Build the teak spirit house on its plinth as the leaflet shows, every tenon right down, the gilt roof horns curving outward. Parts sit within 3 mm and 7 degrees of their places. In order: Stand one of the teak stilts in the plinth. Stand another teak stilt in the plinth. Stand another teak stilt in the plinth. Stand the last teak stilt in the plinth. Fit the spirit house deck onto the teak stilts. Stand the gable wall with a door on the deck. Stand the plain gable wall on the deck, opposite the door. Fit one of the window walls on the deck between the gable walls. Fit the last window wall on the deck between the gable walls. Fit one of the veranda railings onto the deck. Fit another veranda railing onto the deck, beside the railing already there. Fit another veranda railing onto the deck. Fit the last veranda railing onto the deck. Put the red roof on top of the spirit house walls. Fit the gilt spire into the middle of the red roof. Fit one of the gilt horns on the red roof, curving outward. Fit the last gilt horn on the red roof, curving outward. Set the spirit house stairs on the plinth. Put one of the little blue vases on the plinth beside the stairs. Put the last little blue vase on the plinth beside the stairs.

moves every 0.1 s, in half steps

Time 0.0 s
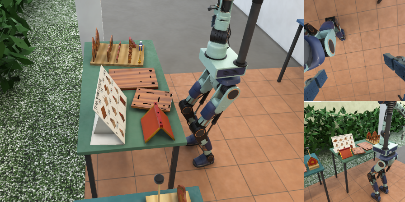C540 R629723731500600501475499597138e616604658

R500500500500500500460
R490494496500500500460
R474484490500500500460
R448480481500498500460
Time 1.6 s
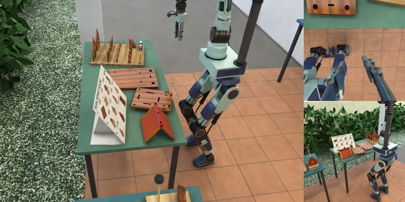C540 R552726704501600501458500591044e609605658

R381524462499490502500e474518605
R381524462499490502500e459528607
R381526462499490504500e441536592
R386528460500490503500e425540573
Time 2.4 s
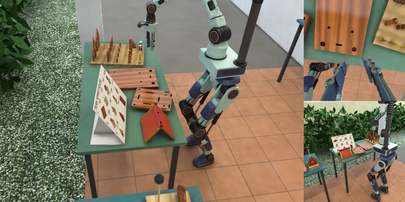C540 R501739686501600500446500584044e578622690

R390546464499492502500
R399552467500494503500e410572506
R407560469500496503500
R432558480500496503500
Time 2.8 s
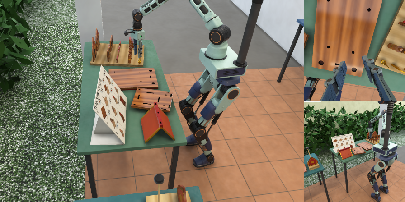C540 R480750678501600499442501582044e558637691

R460552488
R483534498
R496514502
hold
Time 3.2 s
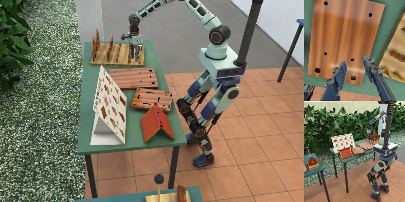C540 R477757677500600500442500581044e552644690

hold
hold
B500498499
B502492496
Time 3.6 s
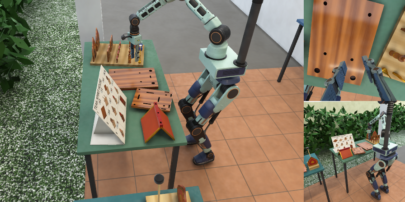C540 R477756678500600500442500581044e552643690

B504485493
B505478490
B505473487
B506469485
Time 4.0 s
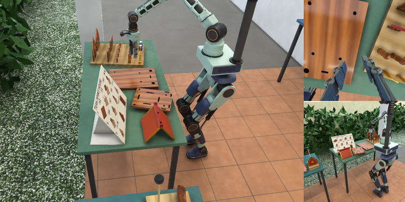C540 R473756690500600500444500583044e549643701

B507467485
B507468485
B506471486
B505475488
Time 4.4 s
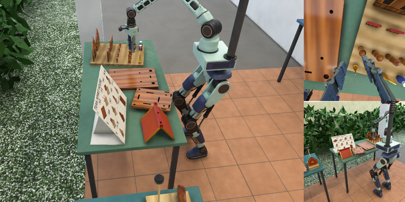C540 R469756712500600500448500586044e545643717

B504481491
B503488494
hold
hold
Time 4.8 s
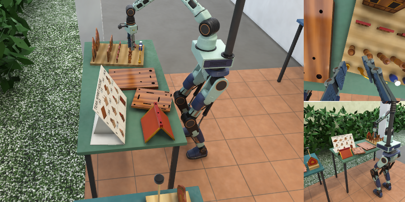C540 R467757719500600499450500586044e544643724

hold
hold
hold
R487508491
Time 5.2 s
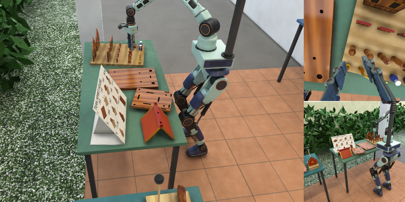C540 R467757718500600500450500586044e544643723

R478520483
R481544486
R492564493
R498568499
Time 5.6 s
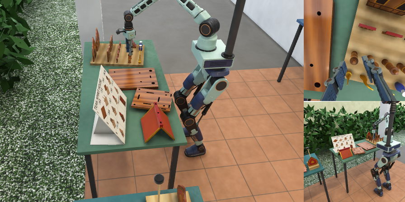C540 R464768716500600500450500586044e538650722

R500562500
R498550499502500501500
R500538500
R500520500
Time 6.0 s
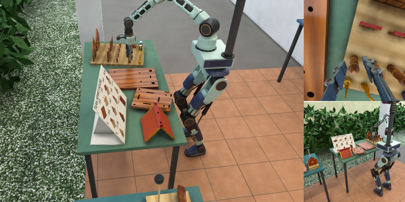C540 R464778715500600500450500586044e535655722

R502506501
hold
hold
R500500500500500500460
R500500500500500500460
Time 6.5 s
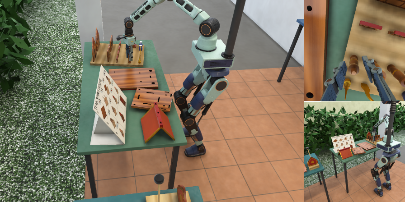C540 R464778716500600500450500586042e534656722

R500500500500500500460
R500500500500500500467
hold
hold
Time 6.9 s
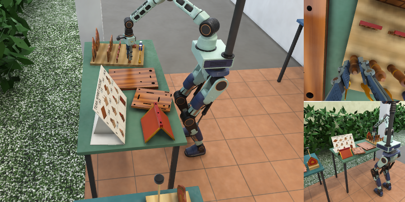C540 R464778716500600500450500586022e534656722

R500498500
R500490500
R501478498
R506470490
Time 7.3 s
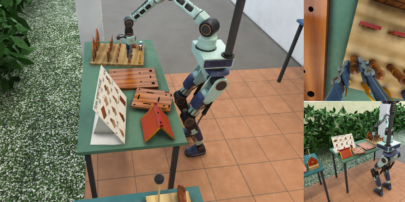C540 R464776715500600500450500586022e535654722

R513468477e515474498
R528472450500496500500
R545478425500492500500
R555486407500490500500
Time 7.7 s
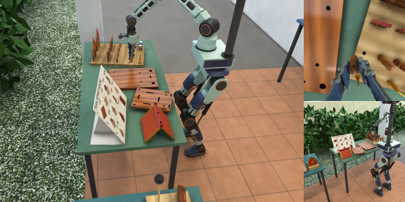C540 R470770705499600501447499585022e539646719

R558494401498490499500
R555500404500490497500
R551506415500490497500
R538512435498494499500e497490476
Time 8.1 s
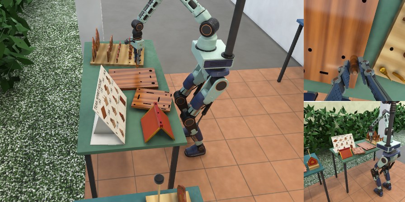C540 R482769684499600501441499581022e540638709

R524516460e494500489
R510512482
hold
hold
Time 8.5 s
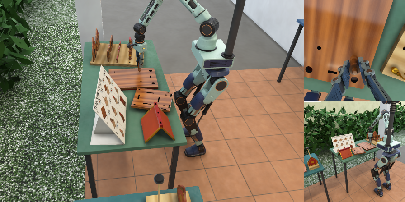C540 R485772679500600500440500580022e539638707

hold
R500502500
R501506498502498501500
R503510497503498503500
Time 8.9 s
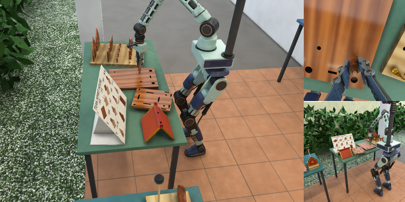C540 R485772679500600500440500580022e538638707

R500510497
R498510499502500501500
R500512500
R501512498
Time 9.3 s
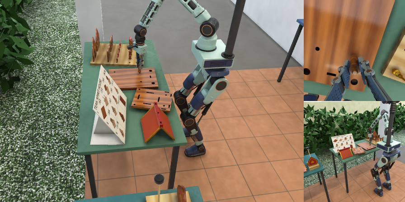C540 R485775678498600502440498580022e537639705

R500510500
R500510500
R500512500
R500512500
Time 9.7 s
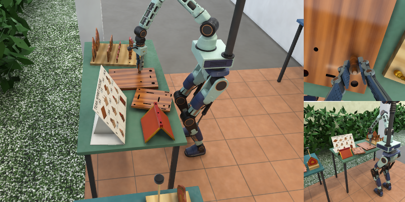C540 R486777678498600502440498580022e536640705

hold
hold
R500500500
hold
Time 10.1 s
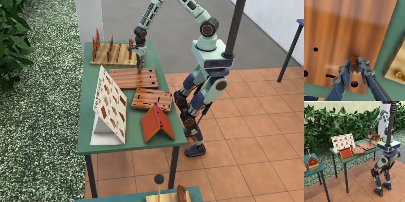C540 R486778678498600502440498580022e536640705

hold
hold
R500500500500500500521
hold
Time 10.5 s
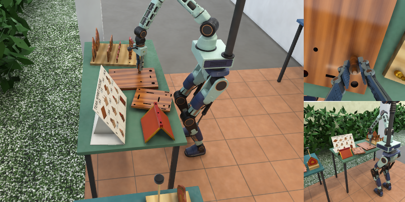C540 R486778678498600502440498580022e536640705

hold
hold
hold
hold
R500498500
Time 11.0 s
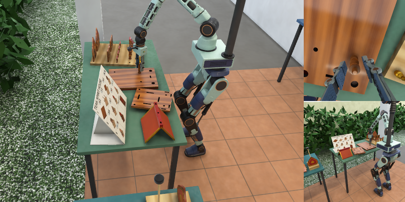C540 R486778678498600502440498580043e536640705

R500488500
R500470500
R500440500
R498420509
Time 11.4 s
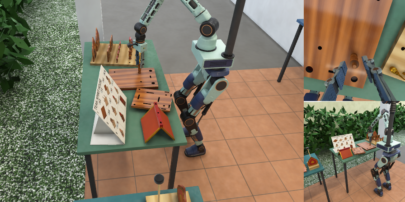C540 R485768678498600502440497580043e540636705

R484420539500502500500
R468436576498504499500
R456460605497506497500e518512556
R451480616498508499500e504528559
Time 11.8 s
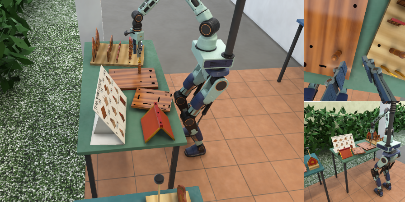C540 R478756696499600501442498582043e547632712

R448494622498510499500e495538554
R448500622498510499500e489546549
R451512616500510500500e484554545
R457524603500508500500
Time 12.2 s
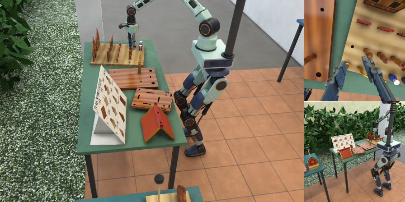C540 R468756719500600500448500585043e545642724

R469534577502506501500
R481536542
R492520512
R499506502
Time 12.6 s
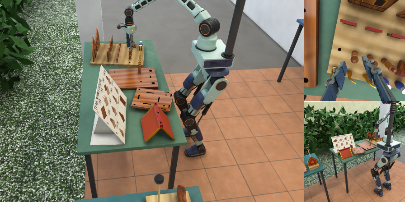C540 R464762730500600500450500587043e542651728

hold
R500500500500500500500
hold
hold
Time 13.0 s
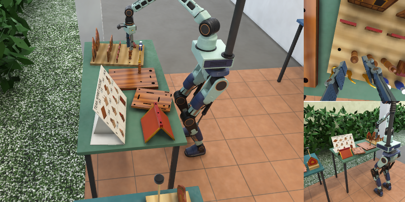C540 R464762730499600500450500587043e542650728

R500518500
R500538500
R500552500
R500554500
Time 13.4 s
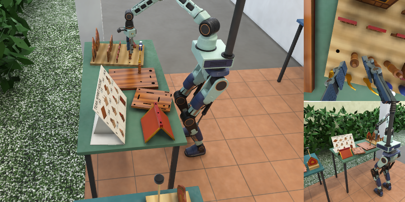C540 R464771730500600500450500587043e540654728

R500550500
R500540500
R499520502
R500506500
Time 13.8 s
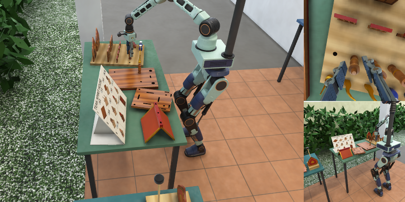C540 R464778730500600500450500587043e537659729

hold
hold
R500500500500500500460
R500500500500500500460
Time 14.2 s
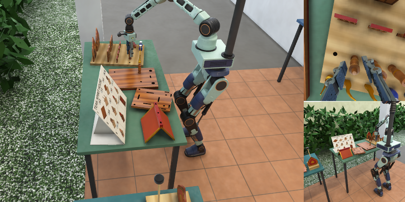C540 R464778730499600500450500587039e537659729

R500500500500500500460
R500500500500500500465
hold
hold
